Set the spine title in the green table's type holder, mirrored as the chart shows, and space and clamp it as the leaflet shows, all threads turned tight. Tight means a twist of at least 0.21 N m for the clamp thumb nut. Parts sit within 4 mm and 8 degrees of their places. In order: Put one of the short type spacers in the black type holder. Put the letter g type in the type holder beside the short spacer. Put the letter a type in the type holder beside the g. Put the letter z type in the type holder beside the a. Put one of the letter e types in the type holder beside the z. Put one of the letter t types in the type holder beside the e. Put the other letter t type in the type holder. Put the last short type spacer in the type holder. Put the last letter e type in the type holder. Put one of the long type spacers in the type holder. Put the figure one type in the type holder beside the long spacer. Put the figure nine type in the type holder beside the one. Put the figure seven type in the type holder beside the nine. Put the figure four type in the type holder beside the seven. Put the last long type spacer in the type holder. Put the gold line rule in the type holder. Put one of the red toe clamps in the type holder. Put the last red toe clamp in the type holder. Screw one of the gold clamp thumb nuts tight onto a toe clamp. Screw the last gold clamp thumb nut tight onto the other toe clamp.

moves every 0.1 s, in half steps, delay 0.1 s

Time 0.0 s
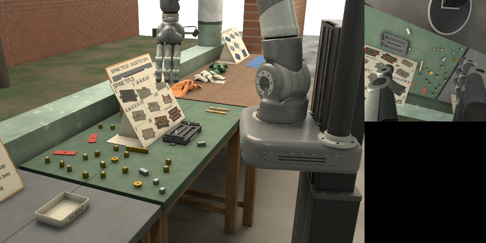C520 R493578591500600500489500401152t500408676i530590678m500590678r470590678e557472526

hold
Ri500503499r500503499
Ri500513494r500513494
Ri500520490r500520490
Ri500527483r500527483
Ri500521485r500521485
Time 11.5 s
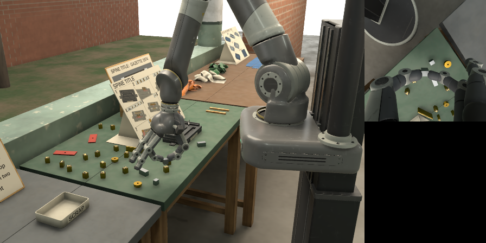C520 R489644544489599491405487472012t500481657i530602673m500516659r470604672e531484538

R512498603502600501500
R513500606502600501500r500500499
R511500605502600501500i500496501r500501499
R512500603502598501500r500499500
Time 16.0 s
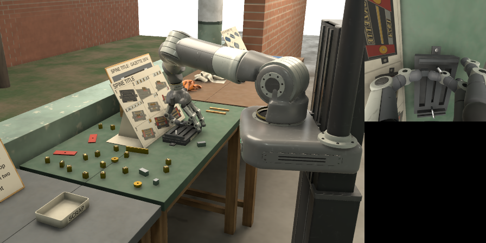C520 R502658661513599501591488461011t500481657i530594676m500516659r470594677e500554568

Rt500502499m500497499
Rt500499500m500501500
Rt500498500m500502500
Rt500498500
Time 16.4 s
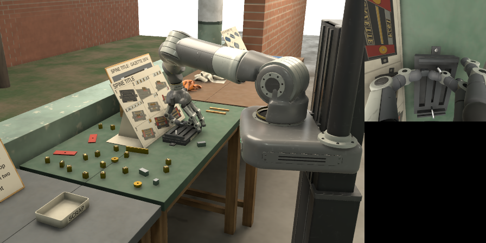C520 R502658661513599501591488461014t500480658i530594676m500517660r470594677e500554568

hold
Ri500504498r500504498
R500498500t500499500
R500494500
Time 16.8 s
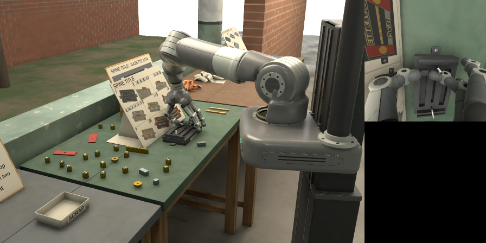C520 R502658661513599501591488461016t500479657i530596675m500518660r470596676e500554568

R500480500
R500466496500496500500
R495460476500474500500t500501500
R491462455499450502500i500510495m500501500r500510495
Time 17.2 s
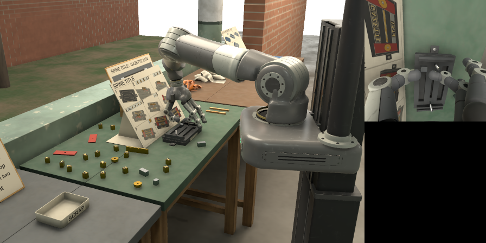C520 R502653660513599501593489464016t500478657i530598674m500518660r470598675e500551567

R485470433499426502500i500514492r500516490e475422437
R486482420498410499500t500500501i500519489r500516490e482414431
R484488415499404497500i500516489r500515489
R484488415498402499500i500511492r500511491
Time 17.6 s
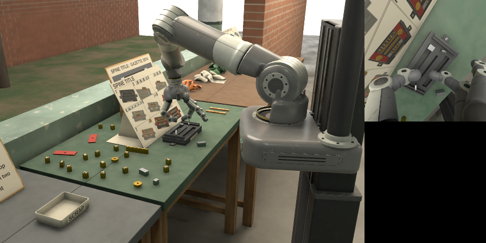C520 R499647645509599508597490524017t500479658i530616664m500519660r470614665e495534555

R485488413496402498500i500505496r500507494
R484486415496404498500r500504496
R484486417498404499500i500503497
R484488415498404499500i500503497
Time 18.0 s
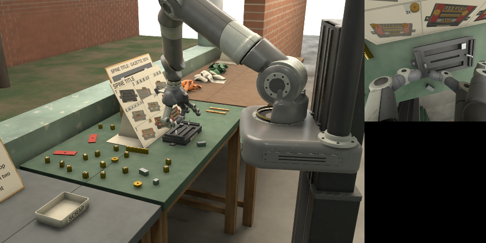C520 R495645626502599511553489584017t500479658i530622660m500519660r470623658e501513545

R484488415496402498500i500504497
R481490418497402497500
R478494421499404497500i500502498
R470498422498404499500
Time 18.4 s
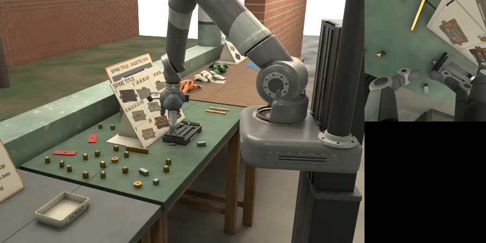C520 R491642607495599510480490597017t500479658i530624657m500519660r470624657e513498542

R466504427498404499500
R461508429498404499500
R454512430499404497500
R449516430499404497500
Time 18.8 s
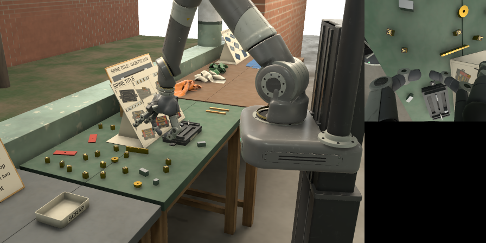C520 R483643591491599504418490557017t500479658i530625657m500519660r470624657e520492543

R444522432498404499500
R441522435498404499500
R438522436500404500500
R434520435500404500500
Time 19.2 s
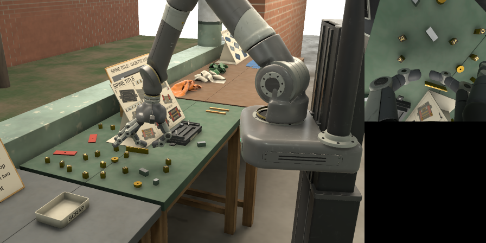C520 R470648576492600497402492485017t500479658i530625657m500519660r470624657e519495545

R429518437500404500500
R426514440501404503500
R419510441501406503500e464534498
R416508442500408500500e459538493
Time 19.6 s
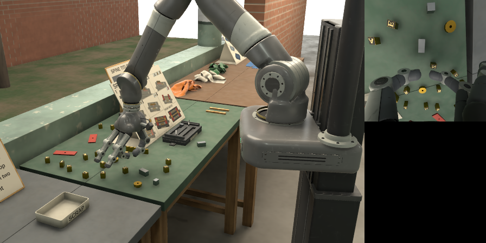C520 R454652561496600493439492421017t500479658i530625657m500519660r470624657e512501547

R422508449500416500500
R431506457501430503500
R448506469501450503500
R464510478499466502500
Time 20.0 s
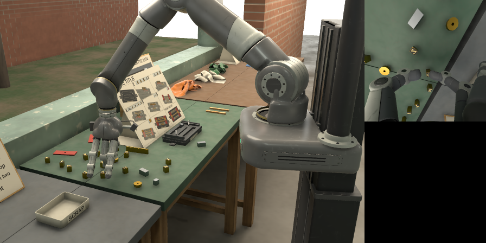C520 R438653551500600492495492400017t500479658i530625657m500519660r470624657e504510546

R476512490499482502500
R486512496500492500500
R493508497
hold
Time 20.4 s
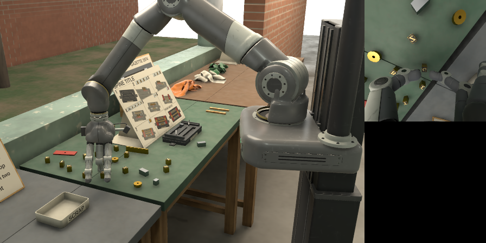C520 R433656549501600492508492401017t500479658i530625657m500519660r470624657e500515546

hold
R500498500
hold
hold
hold
